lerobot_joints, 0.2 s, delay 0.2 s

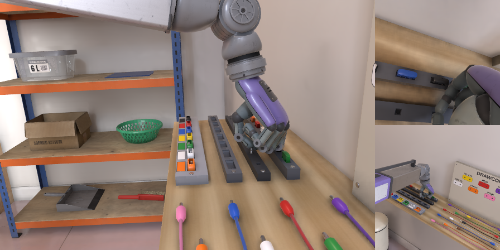R joints -21 78 241 -10 -67 39, 734 259 16, -38 8 -92, 89 -25 -39, 0, tips 17 40 104, 20 53 102, 7 34 78, -8 29 71, -17 31 63. Torso joints 697. Base. Camera 740 -242 212, -22 94 -28, 98 21 -5
{"j1.pos": -21.2, "j2.pos": 77.9, "j3.pos": 240.5, "j4.pos": -10.2, "j5.pos": -67.5, "j6.pos": 39.2, "grip.pos": 0, "thumb_x.pos": 17.4, "thumb_y.pos": 40.4, "thumb_z.pos": 103.7, "index_x.pos": 19.7, "index_y.pos": 53.0, "index_z.pos": 102.3, "middle_x.pos": 6.8, "middle_y.pos": 33.8, "middle_z.pos": 78.0, "ring_x.pos": -8.0, "ring_y.pos": 29.4, "ring_z.pos": 70.8, "little_x.pos": -17.3, "little_y.pos": 31.1, "little_z.pos": 63.2, "t1.pos": 696.6, "forward.pos": 0.0, "left.pos": 0.0, "turn_left.pos": 0.0}

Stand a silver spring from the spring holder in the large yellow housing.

{"j1.pos": -21.2, "j2.pos": 78.1, "j3.pos": 240.0, "j4.pos": -10.2, "j5.pos": -67.7, "j6.pos": 39.2, "grip.pos": 0, "thumb_x.pos": 17.5, "thumb_y.pos": 43.1, "thumb_z.pos": 102.6, "index_x.pos": 19.8, "index_y.pos": 50.9, "index_z.pos": 101.2, "middle_x.pos": 6.7, "middle_y.pos": 33.7, "middle_z.pos": 77.6, "ring_x.pos": -8.0, "ring_y.pos": 29.5, "ring_z.pos": 68.2, "little_x.pos": -16.5, "little_y.pos": 31.2, "little_z.pos": 63.3, "t1.pos": 696.5, "forward.pos": 0.1, "left.pos": 0.0, "turn_left.pos": 0.0}
